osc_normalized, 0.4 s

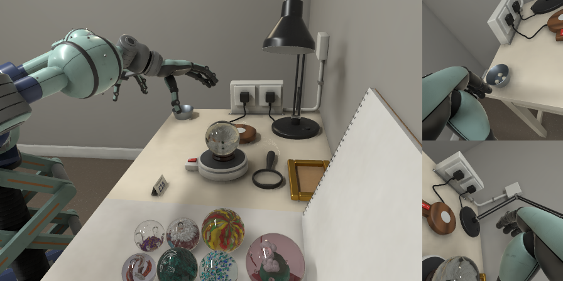R 556 -445 220, 35 -42 -84, 93 29 24, 96, tips 15 -22 117, 21 116 118, 4 116 119, -13 117 115. L 507 -45 143, 0 0 -100, -100 0 0, 96, tips 15 12 123, 21 -106 124, 4 -106 125, -13 -107 122. Camera 137 -1175 509, 48 76 -45, 83 -56 -6

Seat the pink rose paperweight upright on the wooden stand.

[0.006, -0.001, -0.007, 0.000, 0.000, 0.000, -1.00, 0.000, 0.000, 0.000, 0.000, 0.000, 0.000, 0.000, 0.000, 0.000, 0.000, 0.000, 0.000, 0.000, 0.000, 0.000, 0.000, 0.000, 0.000, -1.00, 0.000, 0.000, 0.000, 0.000, 0.000, 0.000, 0.000, 0.000, 0.000, 0.000, 0.000, 0.000]
